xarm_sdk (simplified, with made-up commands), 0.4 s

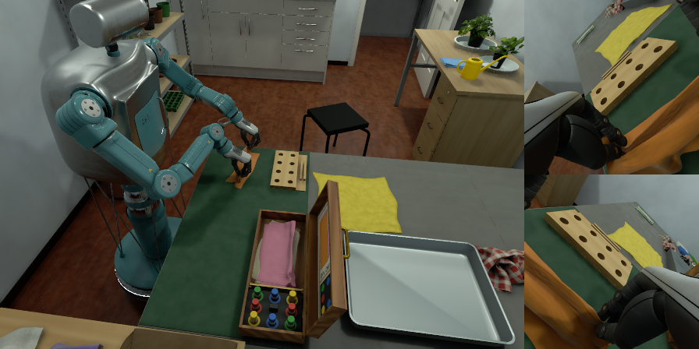R 455 38 50, 1 0 -100, 100 0 1, 0, tips 14 34 124, 24 46 124, 5 48 125. L 457 226 52, 1 0 -100, -100 0 -1, 0, tips 11 -43 123, 24 -49 125, 4 -56 124. Base. Camera 665 -957 927, -10 75 -66, 99 13 0
right.set_servo_cartesian([455.4, 38.4, 50.5, 179.6, 0.2, 90.1])
right.set_gripper_position(0)
right.move_thumb(13.9, 34.2, 124.3)
right.move_index(23.7, 46.4, 124.5)
right.move_middle(5.2, 48.4, 125.5)
left.set_servo_cartesian([457.3, 225.6, 52.2, -179.3, 0.2, -90.2])
left.set_gripper_position(0)
left.move_thumb(10.6, -42.7, 123.1)
left.move_index(24.0, -49.0, 125.3)
left.move_middle(4.1, -56.0, 123.9)
base.move(0.0, 0.0, 0.0)

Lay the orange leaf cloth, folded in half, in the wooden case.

right.set_servo_cartesian([468.0, 38.4, 36.7, 179.5, 0.1, 90.1])
right.move_thumb(16.5, 51.1, 118.5)
right.move_index(19.5, 37.0, 120.0)
right.move_middle(5.1, 41.8, 121.9)
left.set_servo_cartesian([469.2, 225.3, 37.4, -179.2, 0.1, -90.2])
left.set_gripper_position(2)
left.move_thumb(16.6, -56.4, 118.3)
left.move_index(19.9, -35.6, 119.8)
left.move_middle(4.2, -54.5, 123.3)
base.move(0.0, -0.2, 0.0)
